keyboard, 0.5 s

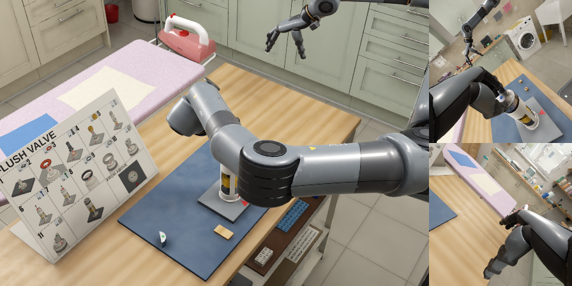R 232 847 1365, 0 100 0, -89 0 45, 96, tips 17 -13 122, 29 106 123, 6 107 125, -18 107 121. L 35 857 921, 12 99 12, -62 17 -77, 17, tips 17 -31 123, 25 -65 125, 6 -64 124, -14 -43 56. Base. Camera 1940, 0 68 74, 100 0 0

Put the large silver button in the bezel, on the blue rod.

L> f3 k2 j2 x15
